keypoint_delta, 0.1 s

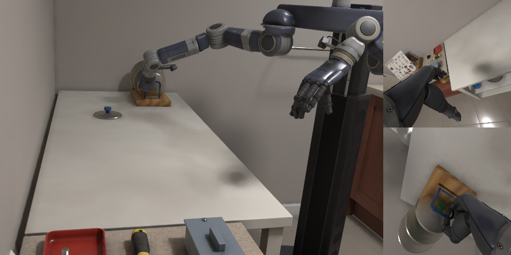R -178 381 1957, -20 9 98, -2 100 -9, 0, tips 18 37 105, 19 53 108, 6 45 63, -10 43 56, -22 42 51. L 333 250 1046, 0 100 0, 89 0 45, 96, tips 15 12 123, 21 -106 124, 4 -106 125, -13 -107 122, -28 -104 102. Base. Camera 487, 2 29 96, 100 -7 0

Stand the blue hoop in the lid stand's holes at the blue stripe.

R501504500t501515492i504482485m500500500r500500500l500500500 L500500500 B500500500
